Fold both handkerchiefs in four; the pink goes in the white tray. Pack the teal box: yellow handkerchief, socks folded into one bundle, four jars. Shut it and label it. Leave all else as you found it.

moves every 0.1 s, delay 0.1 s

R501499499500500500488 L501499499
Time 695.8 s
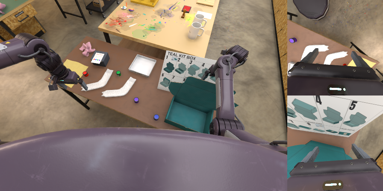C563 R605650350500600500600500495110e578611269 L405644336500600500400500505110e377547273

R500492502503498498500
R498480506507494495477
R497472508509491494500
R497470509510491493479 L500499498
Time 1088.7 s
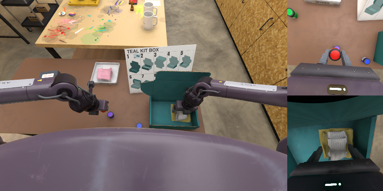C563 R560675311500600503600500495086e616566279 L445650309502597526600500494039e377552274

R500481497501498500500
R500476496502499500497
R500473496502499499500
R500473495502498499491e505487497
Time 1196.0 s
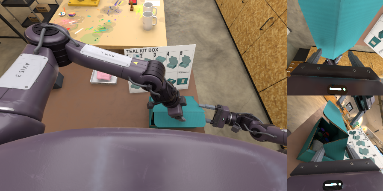C563 R574651303409525533500419559070e630559241 L547632298554584500500500600089e438555317

hold
L500505497
L499510495e504502500
L498510496e505503499
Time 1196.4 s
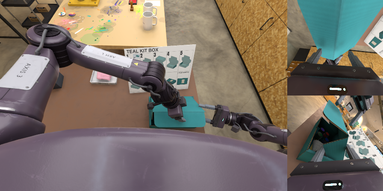C563 R574651303409525533500419559070e630559241 L547634297554584500500500600089e439555317

L499508499
L498509501501500500500
L498509502503500500497
L499509503503500500500
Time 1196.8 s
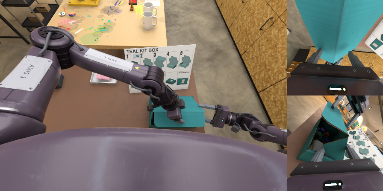C563 R574651303409525533500419559070e630559241 L547638298555584501500498600089e439557316

L499509503503500500500
L499508503503500500500
L499508503504500500500
L499507504504500500488
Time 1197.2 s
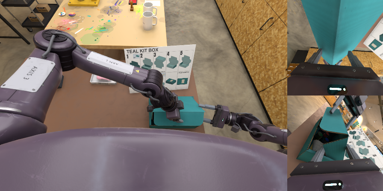C563 R574651303409525533500419559070e630559241 L547642299555584505500494600086e440559316

L498507504503500501483
L499505504503499500500
L499504503503499500494
L499504503
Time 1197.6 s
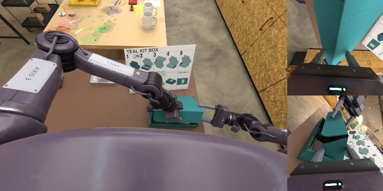C563 R574651303409525534500419559070e630559241 L547643301555583508500490600066e440560316

L499504502501500500500
hold
hold
R498498499500500500500
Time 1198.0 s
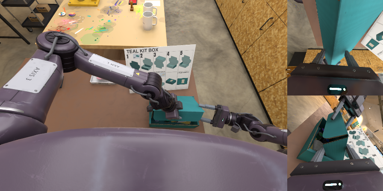C563 R574651303409525534500419559070e630559241 L547644301555583509500490599065e440560316

hold
hold
L498502500501501500492
L497502500502502500500
L496501500503502501500
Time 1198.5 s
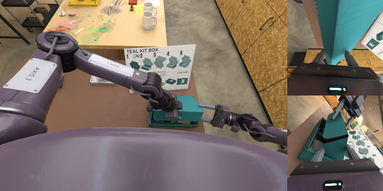C563 R573651303409525534500419559070e630559241 L546644301555583509501489599066e440560316

R499498499 L495501500503502501500
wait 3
R500498499501500500510
hold
hold
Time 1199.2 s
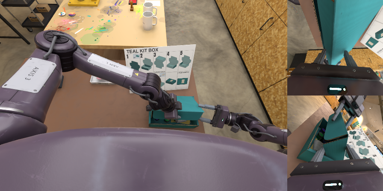C563 R573651303409525534499419559070e630559241 L546644302555583510503486599060e440559316

hold
hold
hold
hold
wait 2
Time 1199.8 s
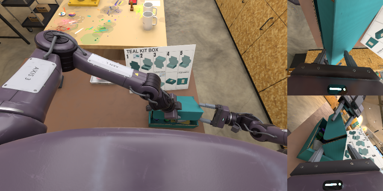C563 R574651303409525534500419558080e630559241 L546644302555583510503486599060e440559316

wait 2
R500499499
R507499499
R514499499
R519498498
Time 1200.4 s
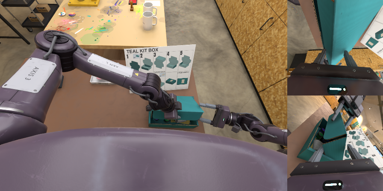C563 R576651303409525534500419558080e630559241 L546644302555583510503486599060e440559316

R521496498 L498501498500501500500
R522491499 L498505496504500500500
R523486499 L498510493508500500500e510503500
R522481498 L498513492510500500500
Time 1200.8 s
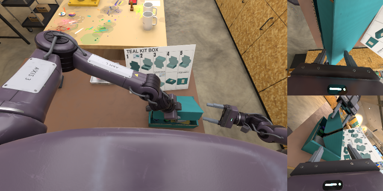C563 R586648302409525534500419558080e631557239 L546645301555582514503482598060e441560316

R520477499 L498513493510500500500
R516475499 L498513494510500500500
R512475499 L498513495510500500500
R508476499 L498513495510500500500
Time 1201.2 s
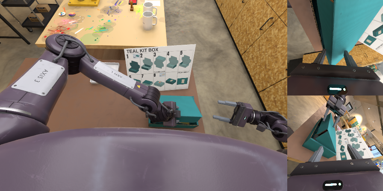C563 R595639302409525534500419558080e631550234 L546651298556579526503466594059e446563316

R506478499 L498512495509500500500
R504482499 L498510496508500500500
R501487499 L498508497506500500500
R500492499 L498505498503500500500
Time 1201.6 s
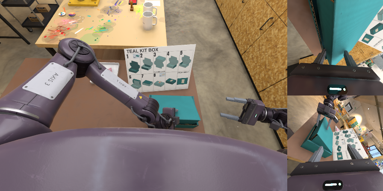C563 R597630302409525534500419558080e631545230 L545656297556574537503454589060e451565315

hold
hold
hold
L499499498493500501507e494501500
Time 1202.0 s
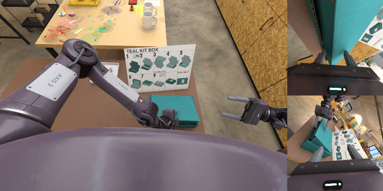C563 R597629302409525534500419558080e631545230 L545656297556573538503452588060e451565315

L499498497487500501514
L499497495483500501500
L499498494482500501519
L499500493482500500500
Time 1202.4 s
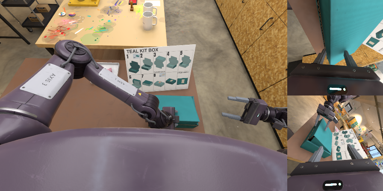C563 R598630302409525534500419558080e631545230 L545656295555581520504473596074e445567315

L499501494484500500506e492500500
L499503494486500500500
L499505495488500501500
L499507496491500500500
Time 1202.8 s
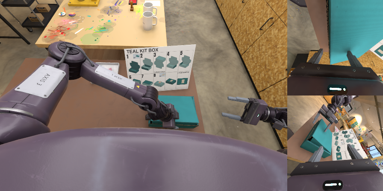C563 R598630302409525534500419558080e631545230 L545657293554584503503494600081e442568314

L499508497494500500500
L499508498
L499508498
L499508498
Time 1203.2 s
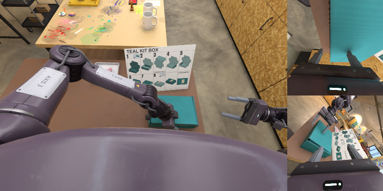C563 R598630302409525534500419558080e631545230 L545661293554584499504499600081e441570314

L499507498499500500500
L499505499
hold
L499501499
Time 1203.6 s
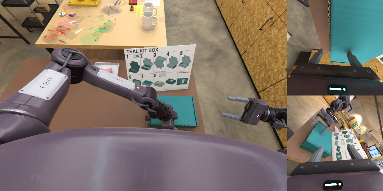C563 R598630302409525534500419558080e631545230 L545663293554584498504500600081e441571313

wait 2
L499496499
L498489499
L494478503e494486504
L488471506e487478506
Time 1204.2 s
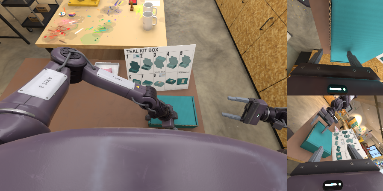C563 R598630302409525534500419558080e631545230 L545660292554584498504500600080e440568314

L481466509
L477466511
L485479508
L495493502
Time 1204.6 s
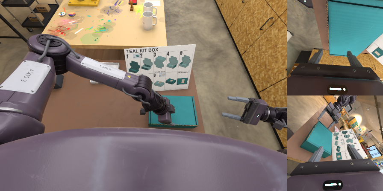C563 R598629302409525534500419558080e631545230 L537646297554584498503500600080e430559315

hold
hold
B500501500
B498506500
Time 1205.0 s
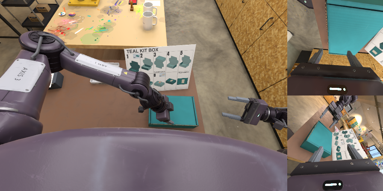C563 R598630302409525534500419558080e631545230 L537646297554584498504500600080e430559315

B493517500
B488529499
B484539499
B481547499
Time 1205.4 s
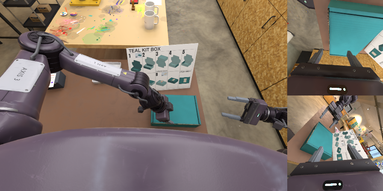C563 R596630301409524534500419558080e626544228 L535646297554584498503501600080e425559313

B478554498
B477558498
B476559498
B477557498
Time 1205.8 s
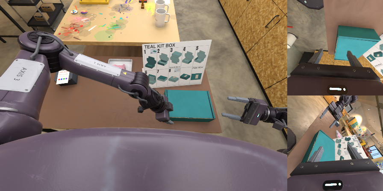C563 R597629302409525534500419558080e628545229 L537646297554584498504500600080e427559314

B479553498
B481546499
B484538499
B489528499
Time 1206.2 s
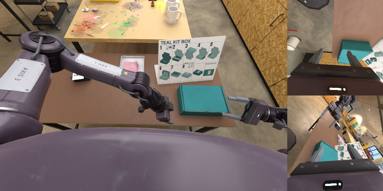C563 R598629302409525534500419558080e631545230 L538646297554584498504500600080e430559315

R501500500 B494517500
hold
hold
hold
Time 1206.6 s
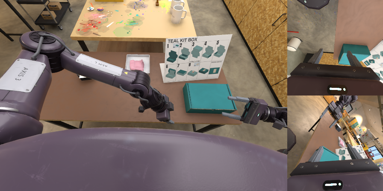C563 R598629302409525534500419558080e633545231 L538646298555584498504500600080e432559316

hold
hold
hold
L497499499
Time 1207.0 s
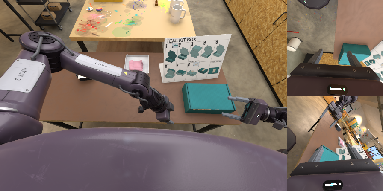C563 R597629302409524534500419558080e631545230 L537646297554584498504500600080e430559315

hold
hold
hold
L480501507505498502496
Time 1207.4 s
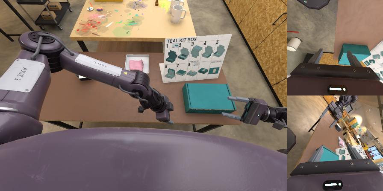C563 R598629302409525534500419558080e631545230 L537646297554584498504500600080e430559315

L460502514510496504492
L452502517511495505500e471487494
L453503517511495505489e473487493
L455503517512496505500
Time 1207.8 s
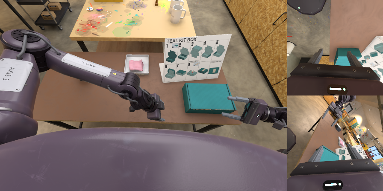C563 R598629302409525534500419558080e631545230 L521647304549586512498487599070e418555312

L456503517512496506496
L456503518512495506500
L455503517511495505496
L454503517511495505500e464503477
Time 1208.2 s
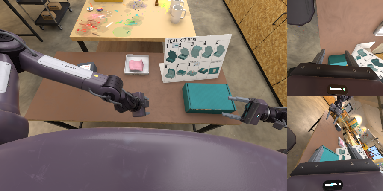C563 R598629302409525534500419558080e631545230 L502648312540586531493469595061e404552306

L454503517512495505497e461512468
L454504516512495505500e461514463
L455504517511495505496e464514459
L455503517511495506500e467513457
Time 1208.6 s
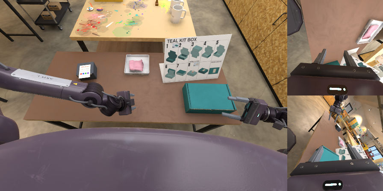C563 R598629302409525534500419558080e632545230 L482650320531582548489453587054e387558290

L454503518512495506496e472510458
L455503518512496505500e480508463
L454503518512496505496e485504469
L454503518512496505500e490505474
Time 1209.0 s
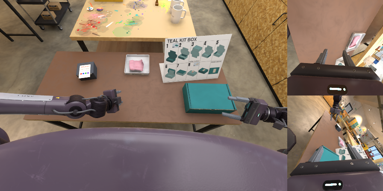C563 R598629302409525534500419558080e632545230 L463651328520575563488438578046e377561273

L454503517512495505497
L455502517513495505500
L456502518513495505496e497505490
L455503518512495506500
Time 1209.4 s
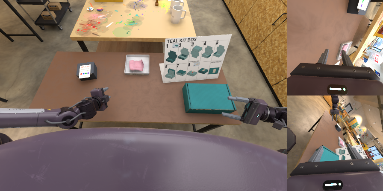C563 R598630302409525534500419558080e632545231 L443653336510563577488424564039e375562266

L455503517512495506496
L455502517512495505500
L455503517511496505496
L455503518511496505500
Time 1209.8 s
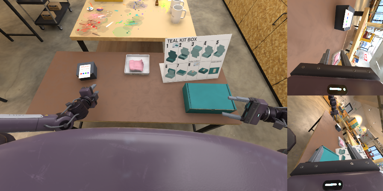C563 R598629302409525534500419558080e632545230 L423654344499549587491413549031e375564265

L455503518512495505497
L455503517512495505500
L459502515511495505500e508513510
L475500509507497503500
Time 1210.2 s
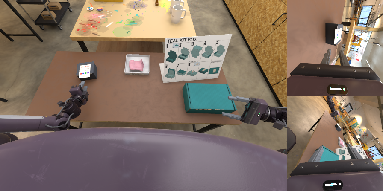C563 R598629302409525534500419558080e632545230 L404655352490533594495406533029e377569268

L492499503
L499500499
hold
hold
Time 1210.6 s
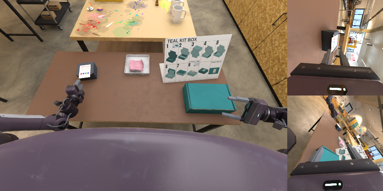C563 R598629302409525534500419558080e632545230 L400656354488529595496404529029e378570268

hold
L499505506503499500500
L499511513506499501500
L500513515507499501500
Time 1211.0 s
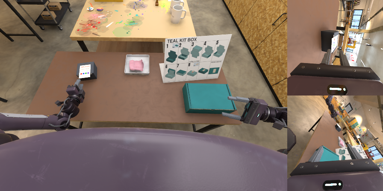C563 R598629302409525534500419558080e632545231 L399658357487525596497403525029e381574271

L499512515507498501497
L499513514506498501500
L499512513506499501496
L499507512505499501500
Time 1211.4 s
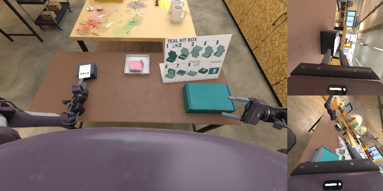C563 R598629302409525534500419558080e632545230 L399664364485515598498401515029e389585275

L498503511
L497501511501500500500
L498500511501500500496
L498501510501500500500
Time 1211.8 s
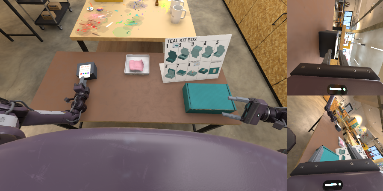C563 R598629302409525534500419558080e632545230 L399665369485512598498401512021e392588277

L497501511
L498501511501500500500
L498500510
L499500505
